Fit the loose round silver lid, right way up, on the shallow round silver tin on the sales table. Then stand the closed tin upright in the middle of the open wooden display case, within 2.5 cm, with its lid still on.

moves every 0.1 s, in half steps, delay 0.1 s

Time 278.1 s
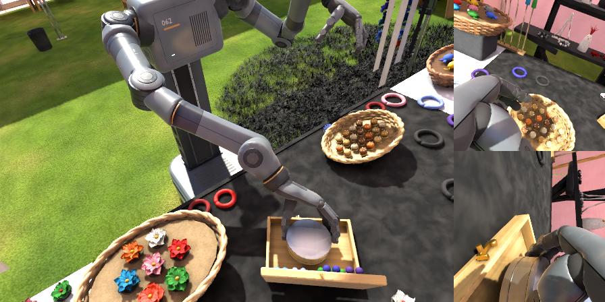C543 R528655339498578437600500496082t517497624i528594626m506598625r483600621e435593419 L571596459459566437410482539096t517513622i529394624m506393625r482393621e545626560

R500522500
R500514500
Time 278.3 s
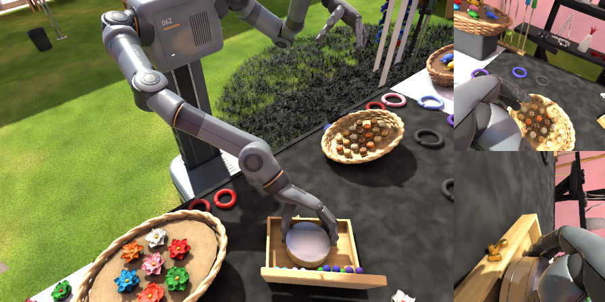C543 R527658339498578437600500496082t517497624i528594626m506598625r483600621e436595420 L571596459459566437410482539096t517513622i529394624m506393625r482393621e545626560

R500508500
Rt500506501m500496500r500498500
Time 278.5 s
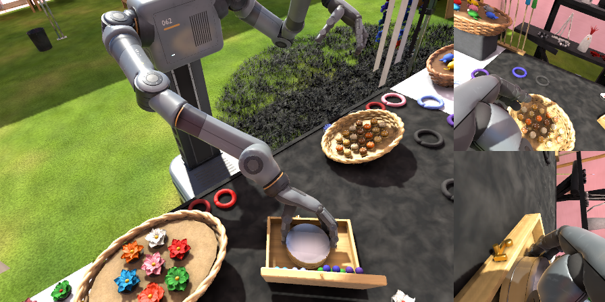C543 R527660339498578437600500496082t517497624i528594626m506598625r483600621e437596421 L571596459459566437410482539096t517513622i529394624m506393625r482393621e545626560

Rt500502500i500499500m500499500r500499500
Rt500499500i500501500m500501500r500501500
Rt500499500i500502500m500501500r500501500
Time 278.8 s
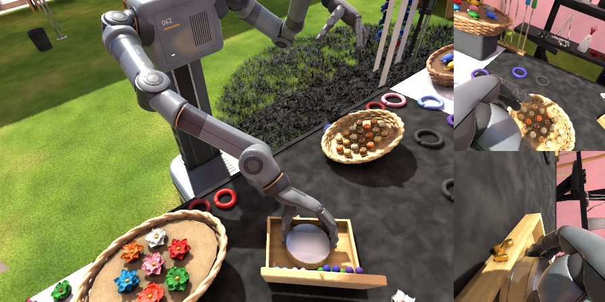C543 R527660339498578437600500496083t517497624i528594626m506598625r483601621e437596421 L571596459459566437410482539096t517513622i529394624m506393625r482393621e545626560

Rt500498500i500503500m500502500r500502500
Rt500498500i500503500m500503500r500503500
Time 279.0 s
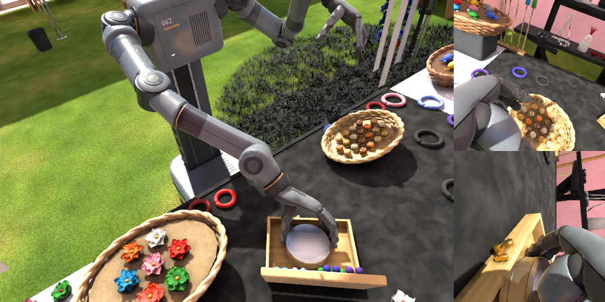C543 R527660339498578437600500496085t517495624i528594626m506599625r483602621e437596421 L571596459459566437410482539096t517513622i529394624m506393625r482393621e545626560

Rt500495499i501506499m500506500r500504500
Rt500494498i501508498m500506500r500504500
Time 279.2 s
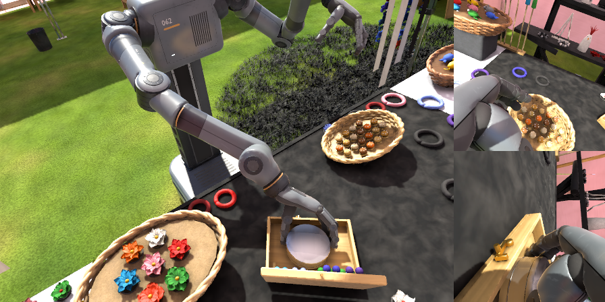C543 R527660339498578437600500496088t517494624i528597626m506601625r482603621e437596421 L571596459459566437410482539096t517513622i529394624m506393625r482393621e545626560

Ri501507498
Rt500496499m500502500
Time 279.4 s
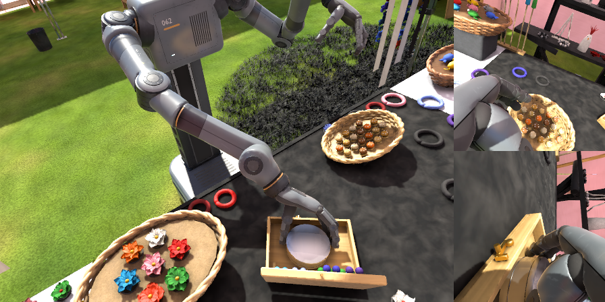C543 R527660339498578437600500496095t517491623i529601625m506605625r482606621e437596421 L571596459459566437410482539096t517513622i529394624m506393625r482393621e545626560

Ri500502500
Ri500502500
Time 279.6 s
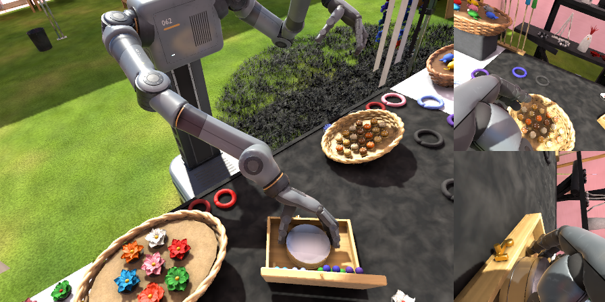C543 R527660339498578437600500496096t517488622i529604624m506606625r482607621e437596421 L571596459459566437410482539096t517513622i529394624m506393625r482393621e545626560

hold
hold
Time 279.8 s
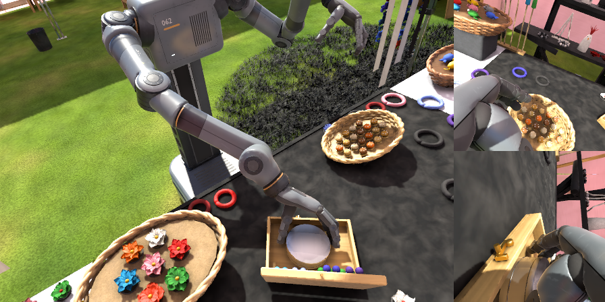C543 R527660339498578437600500496096t517487622i529606623m506607625r482607621e437596421 L571596459459566437410482539096t517513622i529394624m506393625r482393621e545626560

hold
hold
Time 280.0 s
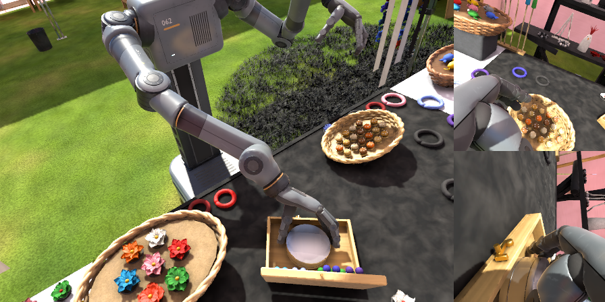C543 R527660339498578437600500496096t517487622i529605624m506607625r482607621e437596421 L571596459459566437410482539096t517513622i529394624m506393625r482393621e545626560

R501486506
R501468512e474480479
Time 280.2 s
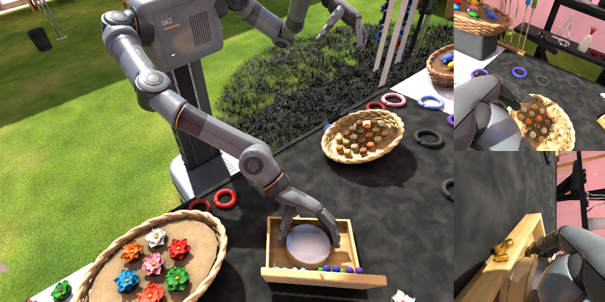C543 R528659339498578437600500496096t517487622i529605624m506607625r482607621e437596421 L571596459459566437410482539096t517513622i529394624m506393625r482393621e545626560

R500452516e465470473
R496442523498500500500
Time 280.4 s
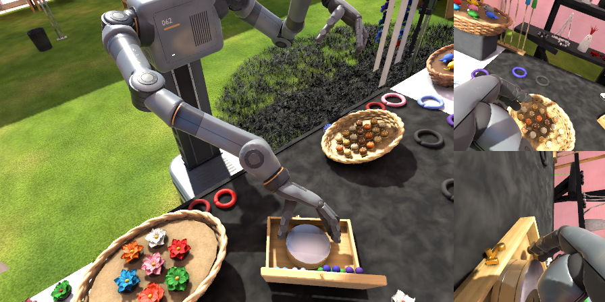C543 R528655340498578437600500496096t517487622i529605624m506607625r482607621e434594419 L571596459459566437410482539096t517513622i529394624m506393625r482393621e545626560

R486438536493500493500
R475438547486502485500
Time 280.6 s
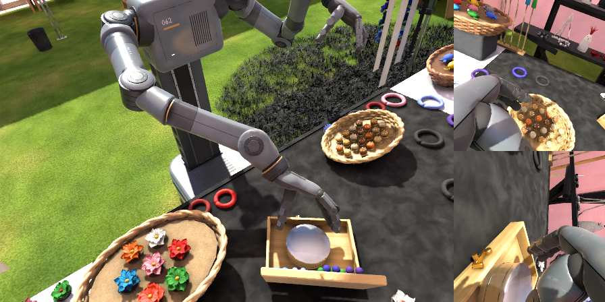C543 R527648343498577436600499496096t517487622i529605624m506607625r482607621e429591416 L571596459459566437410482539096t517513622i529394624m506393625r482393621e545626560

R469442549484502482500
R471450545484502484500
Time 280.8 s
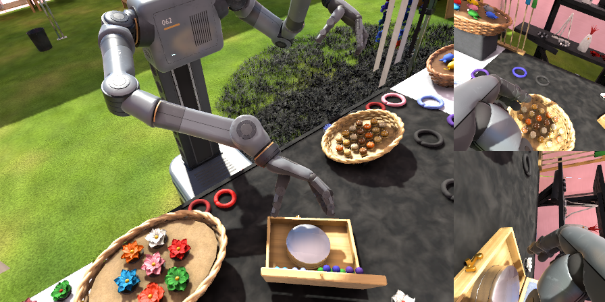C543 R524641349502573432600492496096t517487622i529605624m506607625r482607621e419591413 L571596459459566437410482539096t517513622i529394624m506393625r482393621e545626560

R477464535487500487500
R485474526491500491500
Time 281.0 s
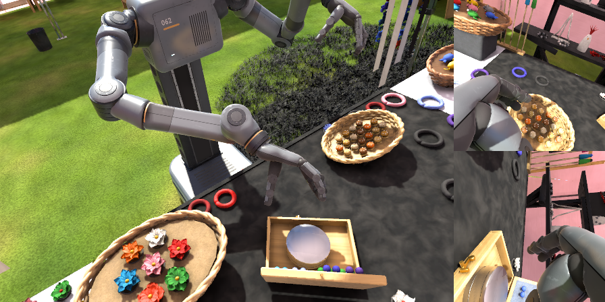C543 R521636353506569427599486496096t517487622i529605624m506607625r482607621e410594412 L571596459459566437410482539096t517513622i529394624m506393625r482393621e545626560

R491488513495500494500
hold
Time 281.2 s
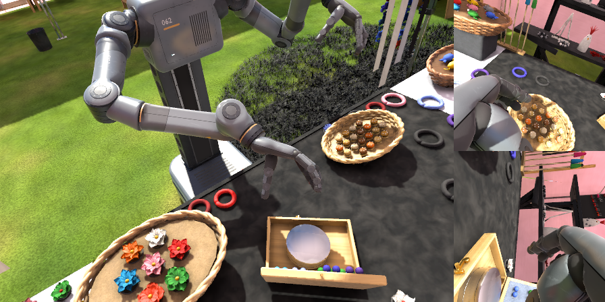C543 R520633355509566426598483496096t517487622i529605624m506607625r482607621e406595412 L571596459459566437410482539096t517513622i529394624m506393625r482393621e545626560

R500500500
hold
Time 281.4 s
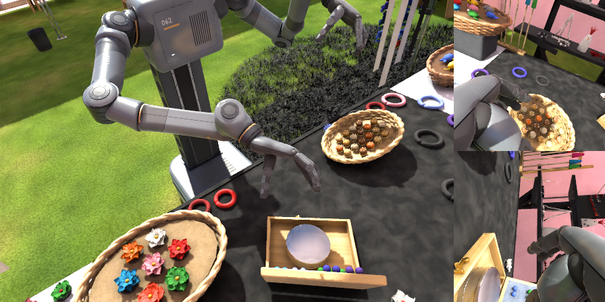C543 R520633355509566425598482496096t517487622i529605624m506607625r482607621e405596412 L571596459459566437410482539096t517513622i529394624m506393625r482393621e545626560

hold
hold
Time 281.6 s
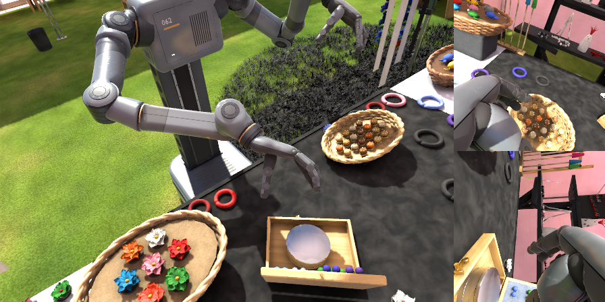C543 R520633356509566425598483496096t517487622i529605624m506607625r482607621e405596412 L571596459459566437410482539096t517513622i529394624m506393625r482393621e545626560

hold
hold
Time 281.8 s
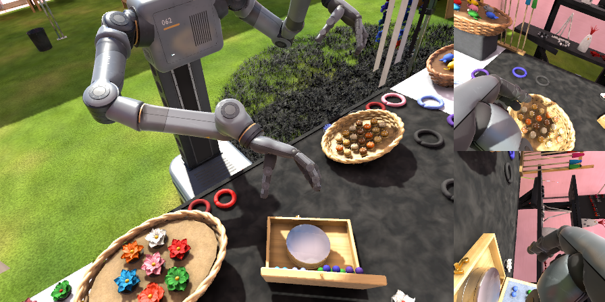C543 R520633356509566425598483496096t517487622i529605624m506607625r482607621e405596412 L571596459459566437410482539096t517513622i529394624m506393625r482393621e545626560

hold
hold
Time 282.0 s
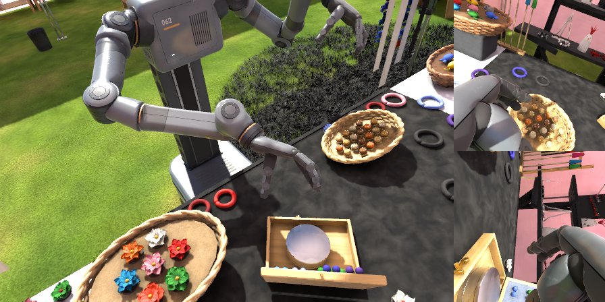C543 R520633355509566425598483496096t517487622i529605624m506607625r482607621e405596412 L571596459459566437410482539096t517513622i529394624m506393625r482393621e545626560

hold
R500500500
done
